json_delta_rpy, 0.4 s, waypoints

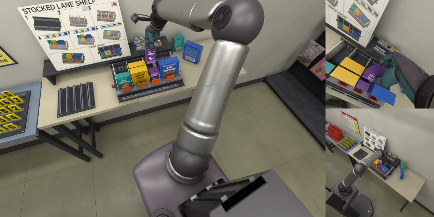R 623 -140 184, -15 14 -98, 97 -15 -17, 26, tips 15 26 124, 24 67 125, 6 67 125, -10 43 55, -22 42 51. Base. Camera 2 120 694, 45 -24 -86, -47 -88 0

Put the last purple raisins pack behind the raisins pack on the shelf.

{"arm": {"position": {"x": -1.5, "y": -2.1, "z": -47.7}, "rotation": {"roll": -0.8, "pitch": -0.2, "yaw": 0.1}, "grip": 0.12, "thumb": {"thumb_x": 3.0, "thumb_y": 28.2, "thumb_z": -10.5}, "index": {"index_x": -1.7, "index_y": -13.8, "index_z": -4.0}, "middle": {"middle_x": -0.7, "middle_y": -14.9, "middle_z": -6.0}, "ring": {"ring_x": -0.1, "ring_y": 0.3, "ring_z": -0.2}, "little": {"little_x": 0.4, "little_y": 0.0, "little_z": 0.0}}}
